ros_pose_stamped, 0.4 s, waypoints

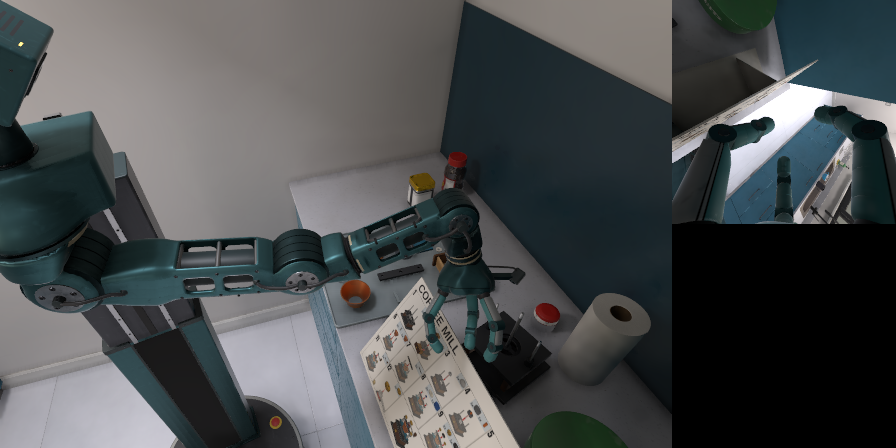R 356 556 345, 61 -29 -73, 37 -72 59, 63, tips 0 -22 153, 42 24 153, -42 24 153. Base. Camera 610 218 991, -68 27 -68, 41 91 -4
pose: {position: {x: 0.3560, y: 0.5559, z: 0.3453}, orientation: {x: 0.888, y: 0.281, z: 0.266, w: 0.249}}
gripper: {position: 0.0630}
thumb: {thumb_x: 0.0000, thumb_y: -0.0219, thumb_z: 0.1530}
index: {index_x: 0.0424, index_y: 0.0245, index_z: 0.1530}
middle: {middle_x: -0.0421, middle_y: 0.0243, middle_z: 0.1525}
base: {forward: 0.0000, left: 0.0000, turn_left: 0.000}

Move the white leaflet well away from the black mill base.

pose: {position: {x: 0.3538, y: 0.5663, z: 0.3283}, orientation: {x: 0.966, y: 0.131, z: 0.157, w: 0.158}}
gripper: {position: 0.0628}
index: {index_x: 0.0422, index_y: 0.0240, index_z: 0.1530}
middle: {middle_x: -0.0419, middle_y: 0.0238, middle_z: 0.1525}
base: {forward: 0.0002, left: 0.0000, turn_left: 0.000}
